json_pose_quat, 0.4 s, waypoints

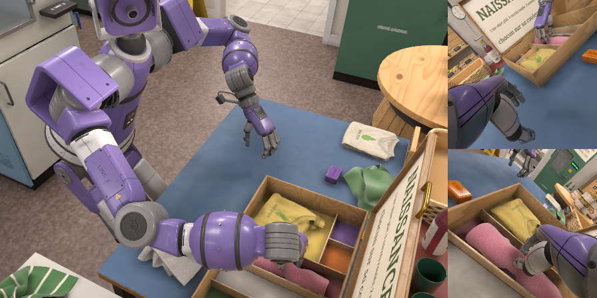R 592 -158 847, 10 -8 -99, -4 100 -8, 2, tips 24 43 123, 21 63 126, 4 56 124, -13 54 122. L 374 171 878, -2 -5 -100, -95 31 0, 57, tips 15 -11 125, 21 -82 125, 4 -83 126, -12 -83 122. Base. Camera 696 -706 1699, -33 67 -66, 89 45 0
{"right": {"position": [0.592, -0.158, 0.847], "rotation": [0.047, -0.021, 0.998, -0.040], "gripper": 0.002, "thumb": [0.024, 0.043, 0.123], "index": [0.021, 0.063, 0.126], "middle": [0.004, 0.056, 0.124], "ring": [-0.013, 0.054, 0.122]}, "left": {"position": [0.374, 0.171, 0.878], "rotation": [0.022, 0.587, -0.809, 0.017], "gripper": 0.057, "thumb": [0.015, -0.011, 0.125], "index": [0.021, -0.082, 0.125], "middle": [0.004, -0.083, 0.126], "ring": [-0.012, -0.083, 0.122]}, "base": [0.000, 0.000, 0.000]}

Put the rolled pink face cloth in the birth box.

{"right": {"position": [0.592, -0.156, 0.844], "rotation": [0.047, -0.019, 0.998, -0.039], "gripper": 0.000, "thumb": [0.022, 0.079, 0.100], "index": [0.019, 0.034, 0.113], "middle": [0.005, 0.046, 0.119]}, "left": {"thumb": [0.015, -0.010, 0.125], "index": [0.021, -0.081, 0.125], "middle": [0.004, -0.082, 0.126], "ring": [-0.012, -0.082, 0.122]}}
